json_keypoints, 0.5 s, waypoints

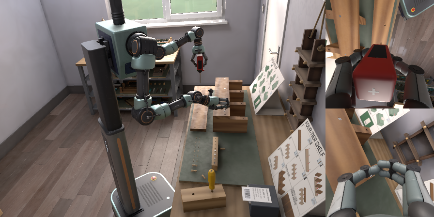R 518 -305 993, 86 -17 -48, 24 -70 67, 0, tips 0 -7 129, 12 4 130, -12 4 130. L 647 140 1090, 3 -4 -100, -82 57 -5, 35, tips 0 25 144, 12 -28 147, -12 -27 147. Base. Camera -380 -1300 1784, 37 78 -51, 87 -48 -10
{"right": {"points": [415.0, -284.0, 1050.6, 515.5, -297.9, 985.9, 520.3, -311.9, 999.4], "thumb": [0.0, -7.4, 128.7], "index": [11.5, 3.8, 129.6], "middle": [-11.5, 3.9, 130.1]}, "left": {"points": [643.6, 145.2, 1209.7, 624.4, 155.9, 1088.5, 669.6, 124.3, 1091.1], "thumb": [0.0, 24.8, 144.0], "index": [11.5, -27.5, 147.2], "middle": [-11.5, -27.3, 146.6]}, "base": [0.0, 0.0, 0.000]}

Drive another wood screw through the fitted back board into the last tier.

{"right": {"points": [414.7, -275.4, 1030.1, 519.0, -287.1, 971.2, 523.4, -300.9, 985.0], "thumb": [0.0, -5.5, 127.6], "index": [11.5, 2.8, 129.7], "middle": [-11.5, 1.0, 128.3]}, "left": {"points": [643.4, 145.4, 1210.8, 630.5, 151.7, 1090.0, 663.3, 128.8, 1091.9], "thumb": [0.0, -8.1, 128.2], "index": [11.5, 1.4, 136.3], "middle": [-11.5, 1.2, 136.1]}, "base": [0.1, 0.2, 0.000]}
